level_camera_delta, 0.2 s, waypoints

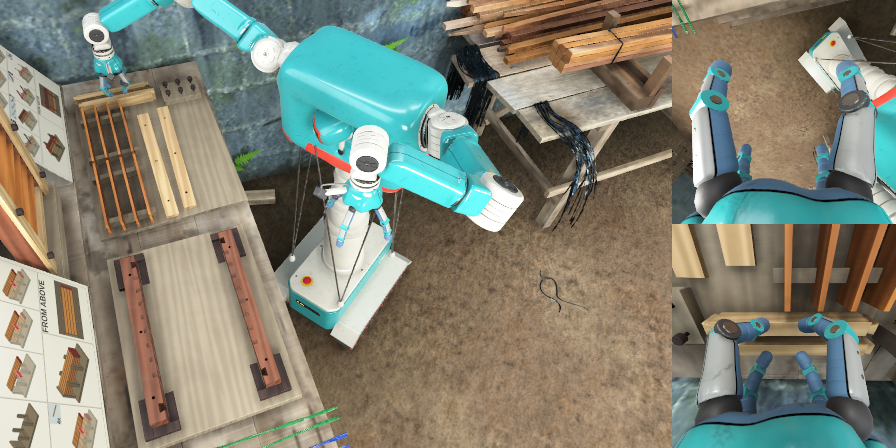R -640 1165 1352, 1 100 -1, -93 1 38, 46, tips 0 -30 123, 30 0 123, 0 30 123, -29 0 123. L 103 910 672, 0 100 0, -83 0 55, 126, tips 0 73 123, 73 0 123, 0 -73 123, -73 0 123. Base. Camera 1253, 5 81 58, 100 -6 0

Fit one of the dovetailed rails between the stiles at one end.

R499509501500500500501t500500500m500500500r499500500 L500500500 B500500500
